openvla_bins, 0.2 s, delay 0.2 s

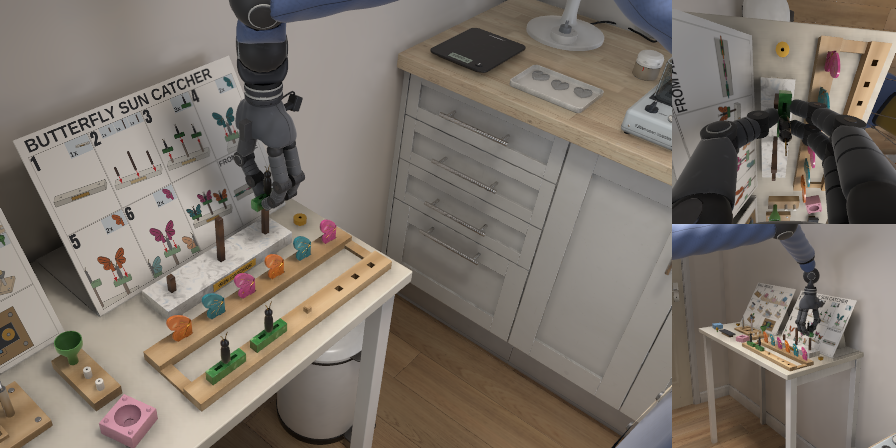R -118 -55 1201, -3 79 61, 75 42 -51, 11, tips 0 -18 176, 15 16 177, -15 16 178. Base. Camera 844, 6 -77 -63

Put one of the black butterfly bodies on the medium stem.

129 128 128 128 128 125 0 128 128 128 128 128 128 128 128 128 128 128 128
